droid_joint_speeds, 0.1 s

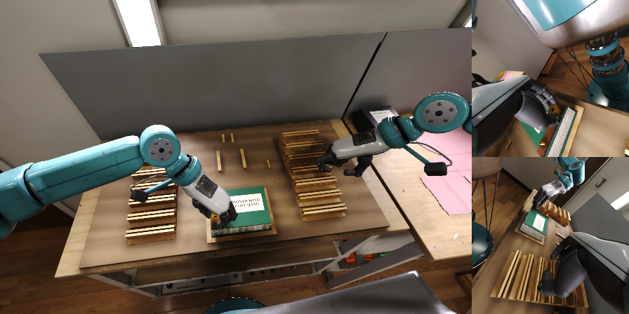R joints 101 86 -114 119 108 -44 -46, 369 -314 944, 0 0 -100, 41 91 0, 15, tips 17 26 106, 17 68 108, 6 44 75. L joints 69 22 -84 99 95 -67 -57, 341 -9 892, 0 0 -100, 58 82 0, 18, tips 16 -31 124, 24 -63 125, 6 -64 125. Torso joints 333. Base. Head -12 52. Camera 133 -15 1382, 60 -13 -79, -20 -98 0

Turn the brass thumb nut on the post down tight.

[0.00, 0.00, 0.00, 0.00, 0.00, 0.00, 0.00, 0.84, 0.000, 0.000, 0.000, 0.000, 0.000, 0.000, 0.000, 0.000, 0.000, 0.15, -0.63, -0.07, -0.83, 0.40, -1.08, -1.75, 0.97, 0.000, 0.000, 0.000, 0.000, 0.000, 0.000, 0.000, 0.000, 0.000, 0.000, 0.000, 0.000, 0.00, 0.00, 0.00]
